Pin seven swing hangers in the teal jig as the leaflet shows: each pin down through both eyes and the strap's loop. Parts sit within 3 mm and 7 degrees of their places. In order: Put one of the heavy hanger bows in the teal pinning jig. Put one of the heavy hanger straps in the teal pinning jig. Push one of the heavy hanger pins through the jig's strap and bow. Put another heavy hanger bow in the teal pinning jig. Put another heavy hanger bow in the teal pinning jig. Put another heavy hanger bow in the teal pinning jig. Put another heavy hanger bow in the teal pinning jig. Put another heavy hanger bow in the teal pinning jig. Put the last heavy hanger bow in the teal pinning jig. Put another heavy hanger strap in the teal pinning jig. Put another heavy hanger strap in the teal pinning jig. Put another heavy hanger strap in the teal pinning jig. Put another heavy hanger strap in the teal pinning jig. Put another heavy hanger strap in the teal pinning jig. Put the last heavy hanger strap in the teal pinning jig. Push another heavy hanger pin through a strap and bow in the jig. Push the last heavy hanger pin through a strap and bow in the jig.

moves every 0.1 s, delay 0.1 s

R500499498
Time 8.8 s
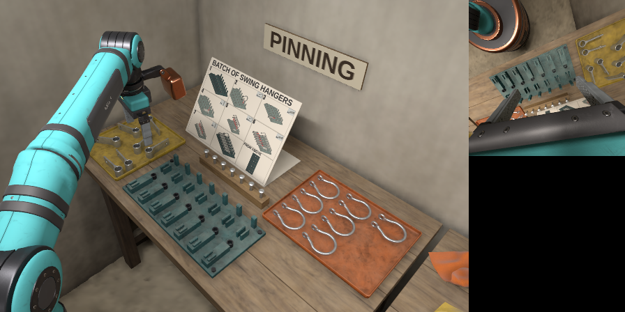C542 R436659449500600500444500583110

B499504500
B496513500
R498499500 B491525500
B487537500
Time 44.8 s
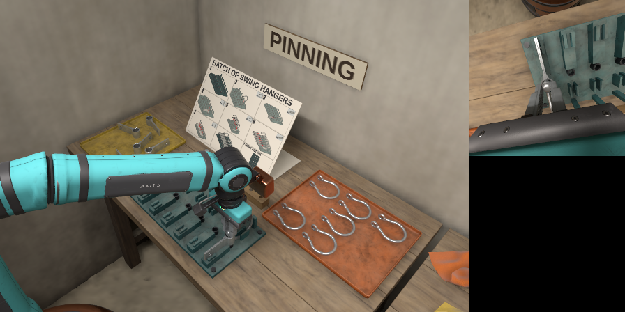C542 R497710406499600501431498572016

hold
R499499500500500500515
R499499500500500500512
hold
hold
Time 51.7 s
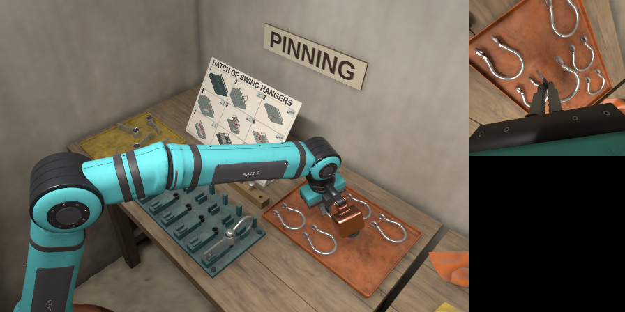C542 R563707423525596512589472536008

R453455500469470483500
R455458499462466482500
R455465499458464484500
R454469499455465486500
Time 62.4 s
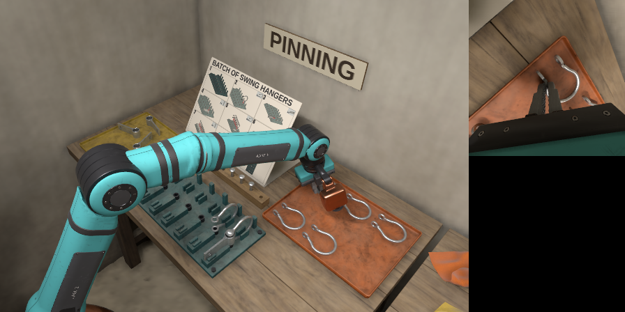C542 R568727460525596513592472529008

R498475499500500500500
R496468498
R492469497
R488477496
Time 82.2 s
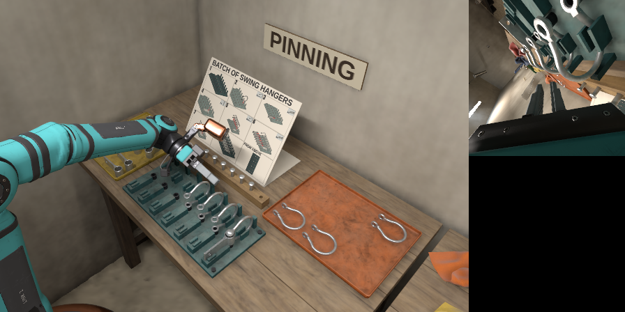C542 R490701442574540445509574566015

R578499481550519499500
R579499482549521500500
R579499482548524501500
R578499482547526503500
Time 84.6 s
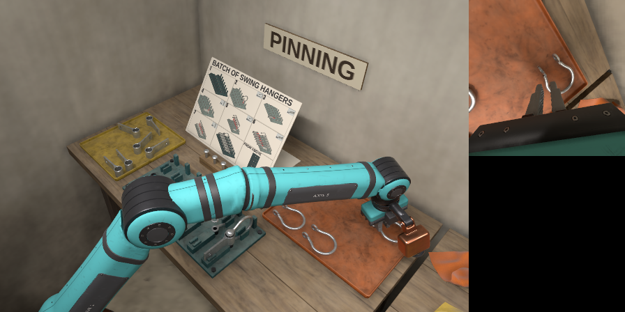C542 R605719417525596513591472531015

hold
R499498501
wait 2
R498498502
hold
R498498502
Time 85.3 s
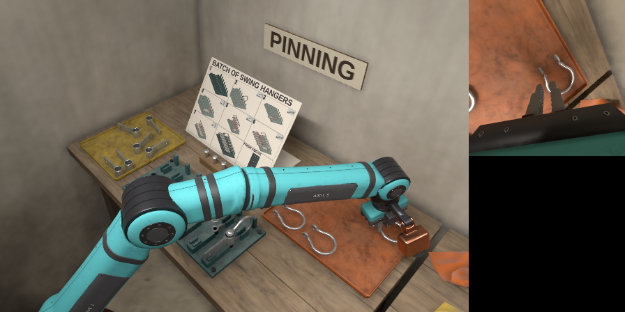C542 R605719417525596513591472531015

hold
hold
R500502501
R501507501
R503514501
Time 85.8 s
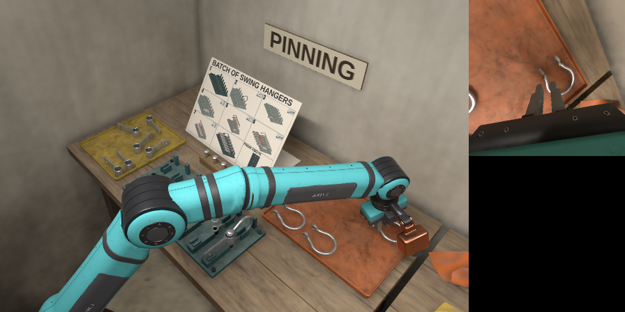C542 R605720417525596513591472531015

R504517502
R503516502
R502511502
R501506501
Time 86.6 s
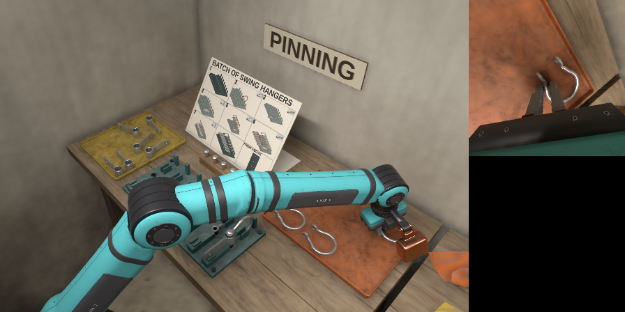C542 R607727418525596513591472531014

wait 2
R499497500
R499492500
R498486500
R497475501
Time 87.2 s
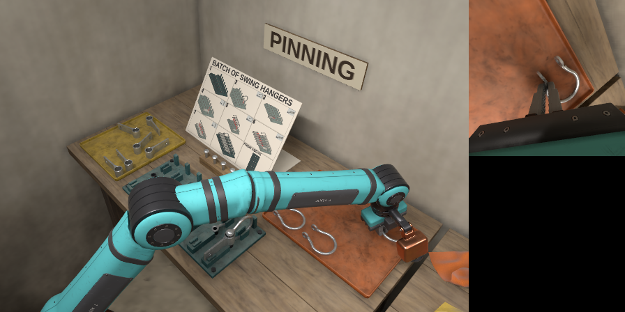C542 R607726418525596513591472531008

R495468501
R491469502
R488475503
R489485503
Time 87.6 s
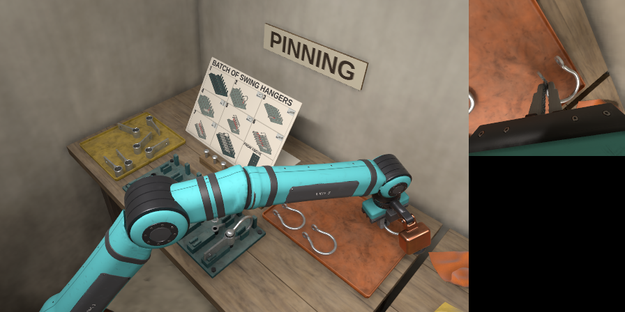C542 R606717418525596513591472531008

hold
hold
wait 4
R498498499
hold
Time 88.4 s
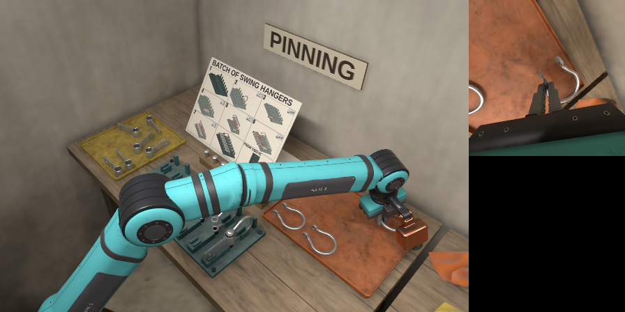C542 R604715419525596513591472532008

hold
R499498500
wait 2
R497492501
R492485502
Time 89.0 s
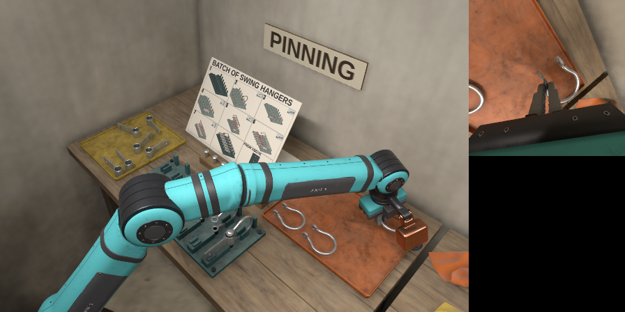C542 R604715419525596513591472531008

R477477506
R460472510499499499500
R443467514498497498500
R432465517495494496500
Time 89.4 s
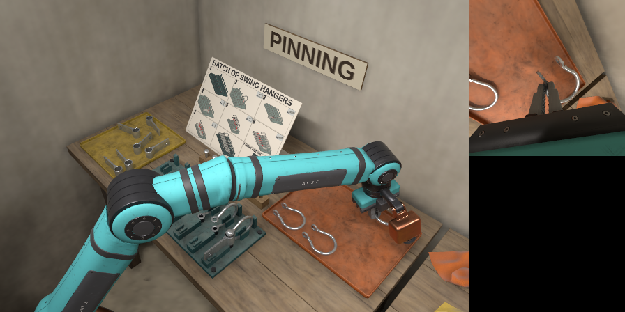C542 R596709421525596513591472532008

R427465519488488493500
R425466519481481489500
R423469520473474486500
R423472519467470485500
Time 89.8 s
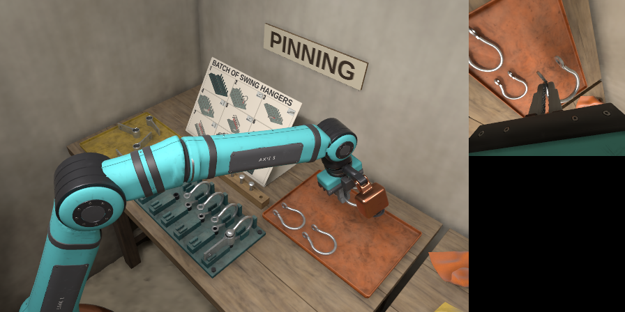C542 R573698426532595504582470549008

R422475520463468486500
R422478520461468487500
R421482520459469490500
R421485520457470492500
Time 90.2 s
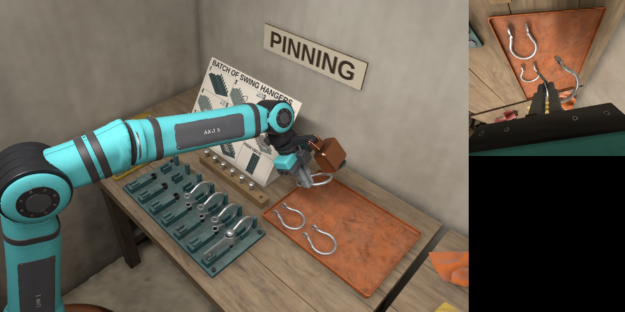C542 R548691433550585481554487583008

R420488520455472494500
R420491520454475496500
R420494520452477498500
R419496520451480500500
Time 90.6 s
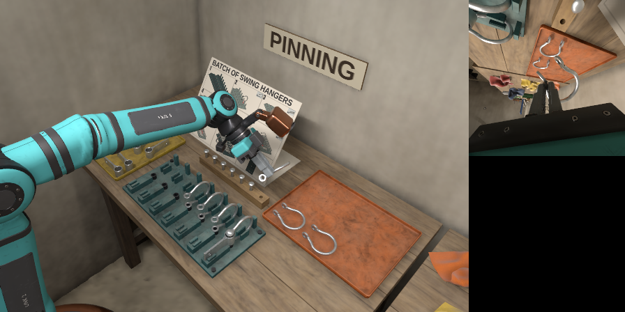C542 R522687439565565461526529592008

R419497520451482501500
R418497520452486502500
R418497520459490503500
R418499520467494503500
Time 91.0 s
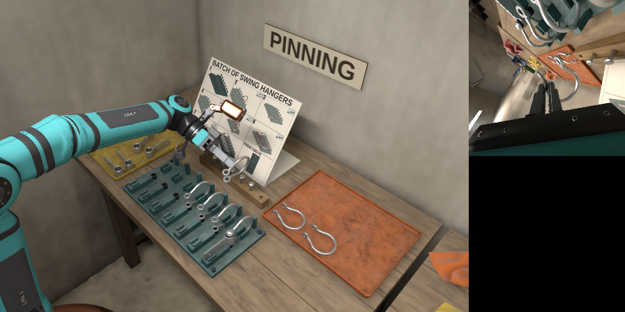C542 R496687446575539446509574567008

R418501520479497502500
R422506518
R434518515
R449530511499501501500
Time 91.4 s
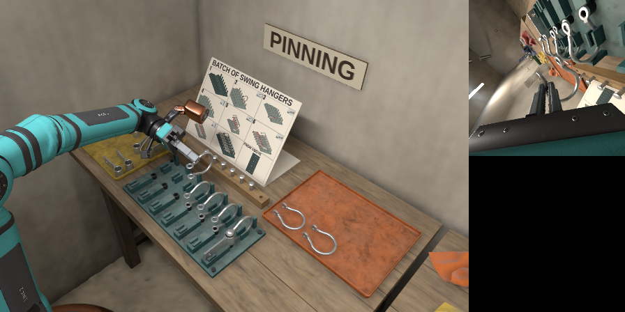C542 R470688452577527442505588548008

R468535507
R482532503
R492524500
R497516499
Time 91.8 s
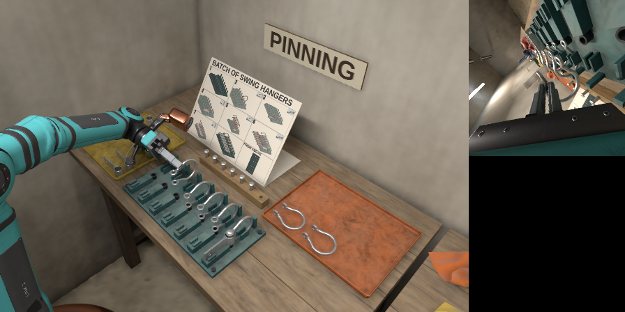C542 R460698455576527441505588547008

R499509499
R500505499
hold
hold
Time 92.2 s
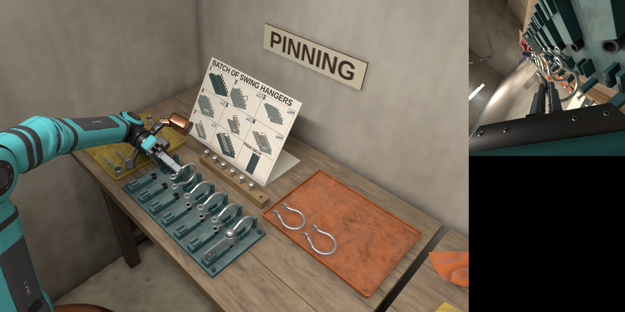C542 R459702455576527441505588547008

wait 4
R501499497
hold
hold
hold
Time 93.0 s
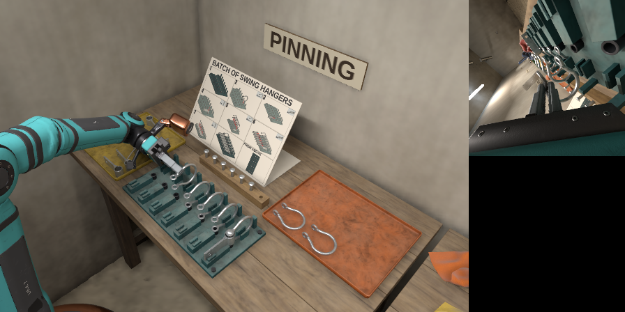C542 R460702455576527441505588547008

hold
R499502499
R499506499501500500500
R500510499
R500511499
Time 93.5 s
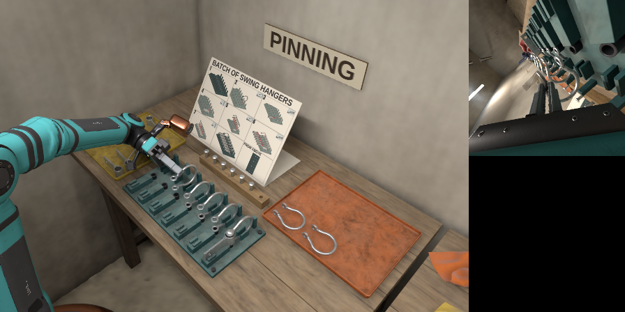C542 R460703455576528441505588548008

R500512499
R500512499
R500511499
R500509499
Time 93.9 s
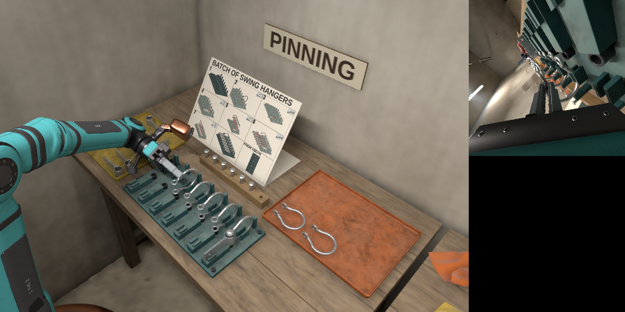C542 R460708455576528441505588548008

R499506499
hold
hold
R500499498
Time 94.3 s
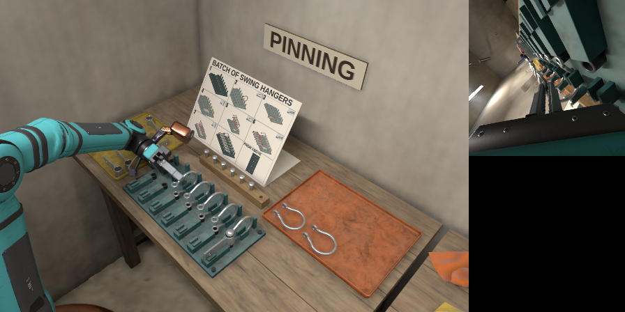C542 R460710455576528441505588548008

hold
hold
R500499499500499500514
R500499499500499500507
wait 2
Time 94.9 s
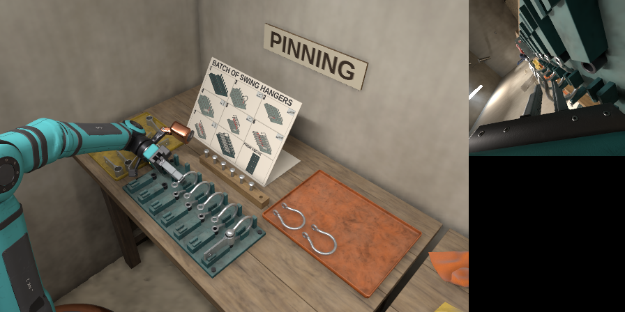C542 R460710455576528442504588548014

R497498500
R493496504
R489491507
R486483510
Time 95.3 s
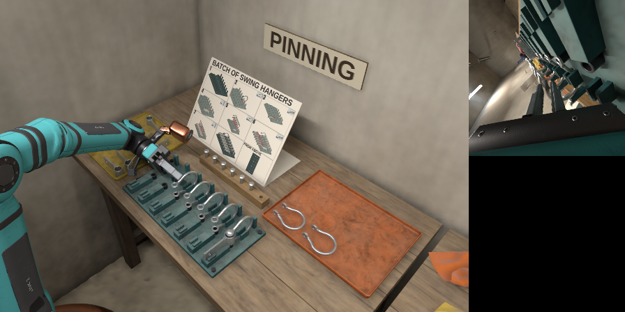C542 R458709456577528442504588548015

R492477507502501500500
R504473500504501500500
R522477491513503499500
R539485483526506498500
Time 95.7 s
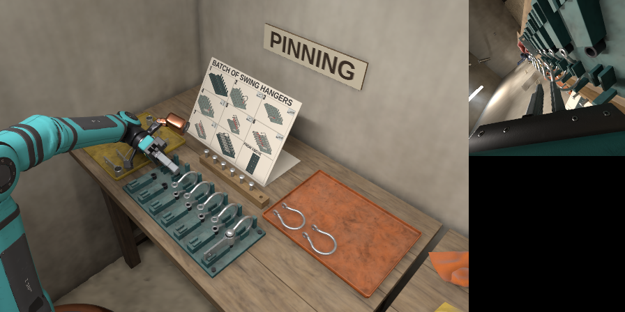C542 R457703458576530442505586550015

R550493478539510498500
R554498476548514498500
R555499476553518499500
R554499477555522500500
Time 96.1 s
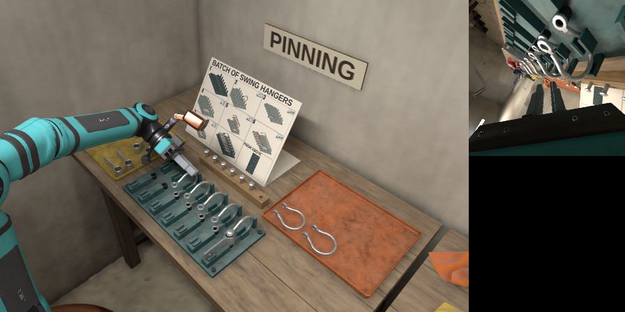C542 R473701451570551450514559580015

R554499477555526502500
R554499478554529505500
R554500478552531507500
R554502478549534510500
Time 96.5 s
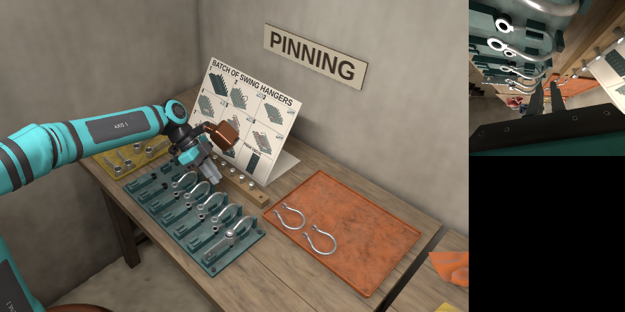C542 R490701444556578471539506592015

R554504477547536513500
R554508477545537516500
R557512476539535517500
R562517475532530516500
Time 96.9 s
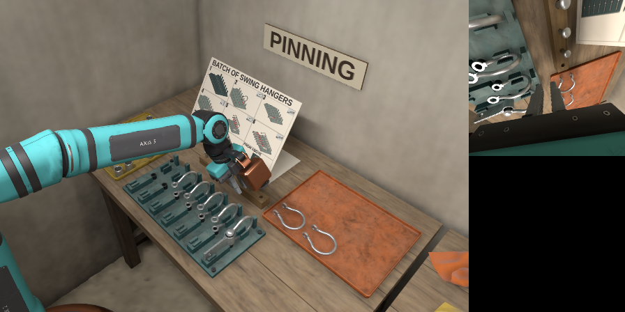C542 R507704437535593498573473563015

R563522474522522512500
R559525475512513507500
R546526479
R531524486
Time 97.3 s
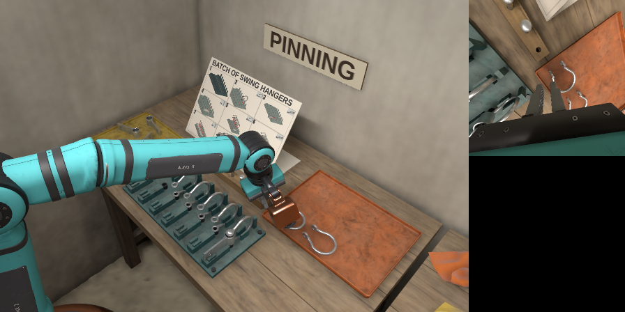C542 R525710431524596514588472538015

R516520492
R507515497
R502510499
hold
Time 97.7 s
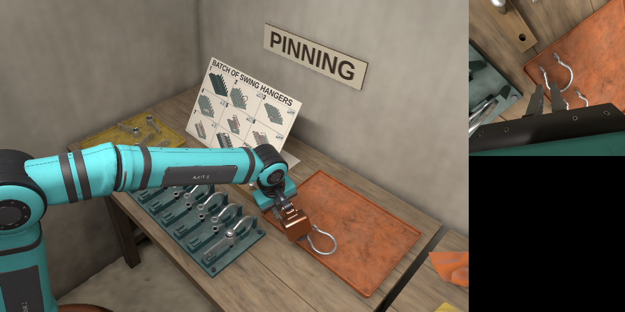C542 R534718427524596514589473536015

R499502500
hold
hold
hold
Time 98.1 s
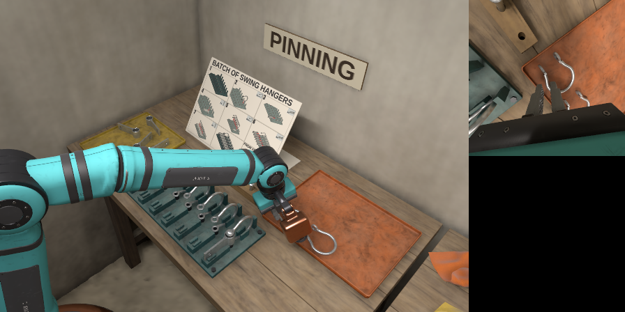C542 R534719427524596514589473536015

hold
hold
hold
R499498501
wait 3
R500503501
R501509502501501500500
R503515504
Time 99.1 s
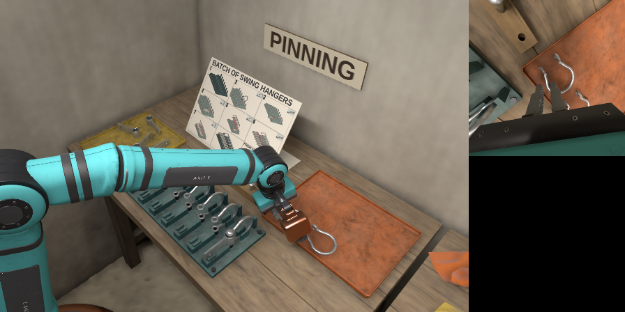C542 R534719428524596514589472536015

R504518504
R503517503500501500500
R502513502
R501507501
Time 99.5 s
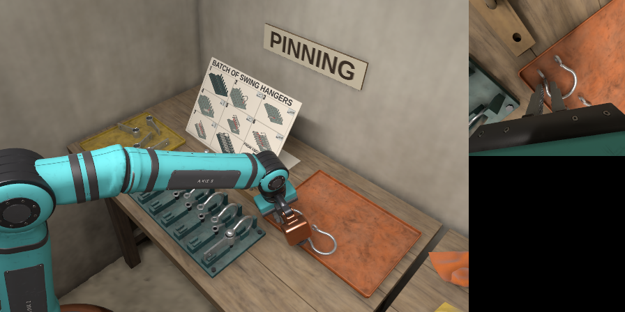C542 R535725429524596515590472535015

hold
hold
R499499500500500500485
hold
